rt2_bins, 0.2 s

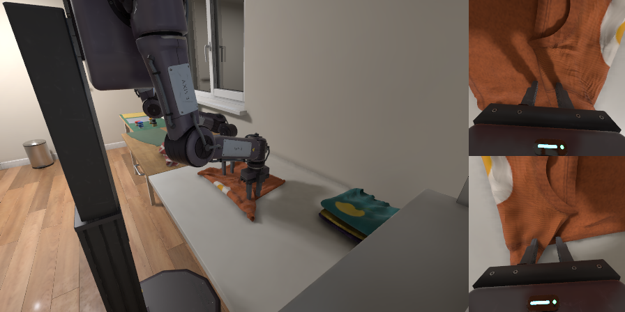R 412 -110 822, -4 1 -100, 100 0 -4, 36. L 443 134 817, -4 0 -100, -100 0 4, 36. Base. Camera -58 -679 1305, 51 77 -39, 83 -56 -1

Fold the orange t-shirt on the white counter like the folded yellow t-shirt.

0 128 128 128 128 128 128 178 128 128 127 128 128 128 178 128 128 128
